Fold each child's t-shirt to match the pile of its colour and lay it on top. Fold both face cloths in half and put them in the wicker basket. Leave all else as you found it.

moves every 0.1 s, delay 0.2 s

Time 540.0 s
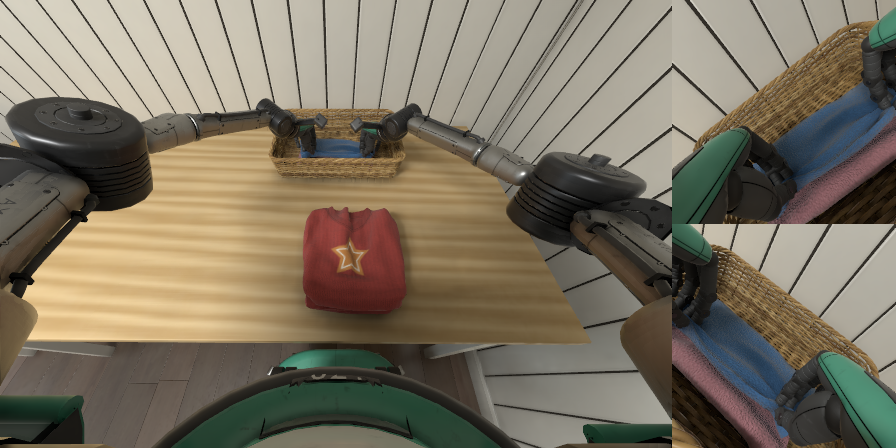C555 R521616398485598511481486597001t512544622i517559626m503560627r487551621l472553609e571557295 L479616398515598511482513403001t518455622i519439626m504441625r488447622l473445609e431543298 E500549

R500490505505500500500e505495500 L499490504505500500500
R501489505505500500500i503478491e505494501 L499489505505500500500
R501489505505500500500 L499489505505500500500e500492501
R500489505505500500500 L500489505505500500500
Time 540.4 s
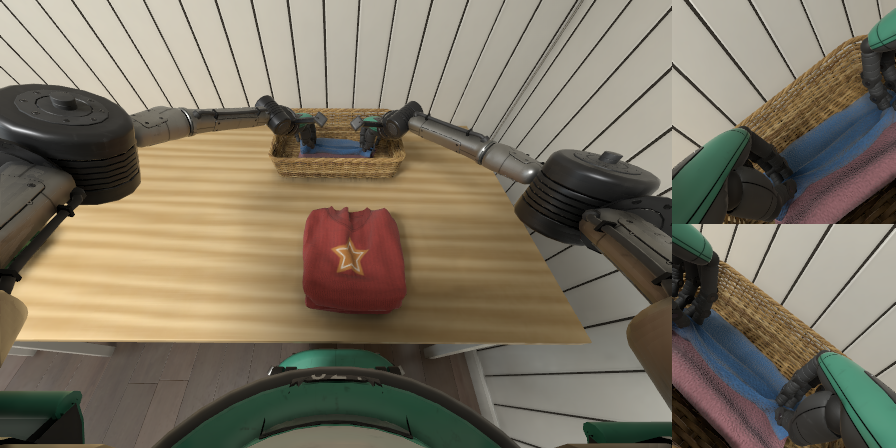C555 R521612400485597518481479596001t512544622i517559626m503560627r487551621l472553609e573555294 L479612400515597518482521404001t518455622i519438626m504441625r488447622l473445609e429540298 E500549

R500490505505501500500 L500489505506500500500
R500491505506501500500r500499500 L500491506506500500500
R500490506506500500500 L499490507506500500500
R501491506506500500500 L500490506506500500500
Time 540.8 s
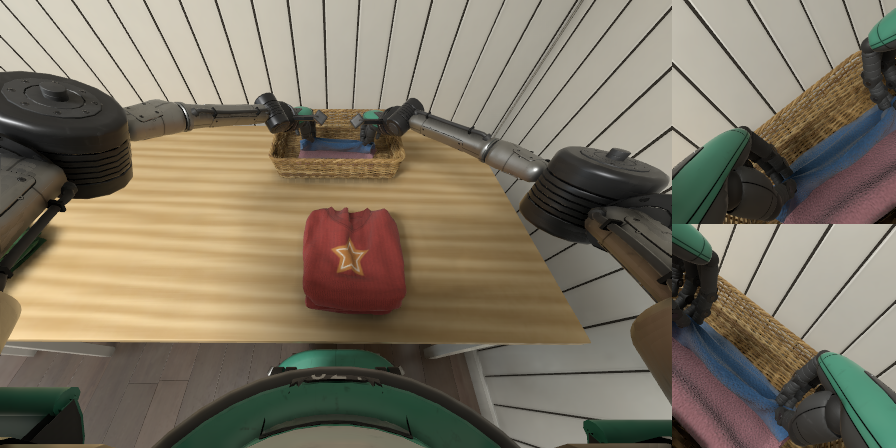C555 R521608403485595526482471594001t512544622i517559626m503560627r487551621l472553609e574555294 L479608403515595526481529406000t518455622i519438627m504441625r488447622l473445609e429538298 E500549

R501490507506500500500 L500490506506500500500
R501490507506500500500 L500490507506500500500
R500489508506500500500 L499490508506499500500
R500490508506500500500 L499490508506499500500
